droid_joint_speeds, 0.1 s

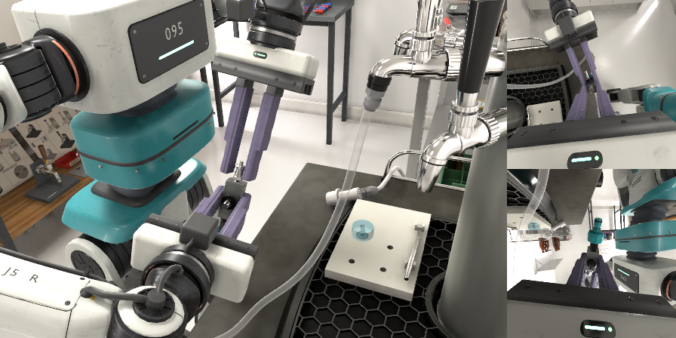R joints 100 71 -121 95 -6 79 83, 363 -193 1053, -26 95 -18, -95 -22 22, 26. L joints 114 4 -95 87 125 -63 173, 366 -169 1093, -11 -44 -89, -99 -3 13, 23. Torso joints 378. Base. Camera 652 -597 1417, -44 72 -54, 87 48 -7

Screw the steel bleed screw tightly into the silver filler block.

[0.00, 0.00, 0.00, 0.00, 0.00, 0.00, 0.00, 1.00, 0.00, 0.00, 0.00, 0.00, 0.00, 0.00, 0.00, 1.00, 0.000, 0.000, 0.000, 0.00]
